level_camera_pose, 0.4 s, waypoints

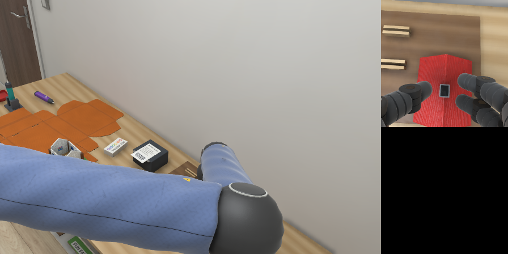R 190 908 776, 26 92 30, 74 1 -67, 32, tips 0 -28 176, 15 27 178, -15 26 178. Camera 1019, 6 58 81, 100 -10 0
R548727444526592530574501433032t500500500i500500500m500500500

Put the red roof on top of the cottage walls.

R548737444527591530573501432026t500503500i500499500m500497500
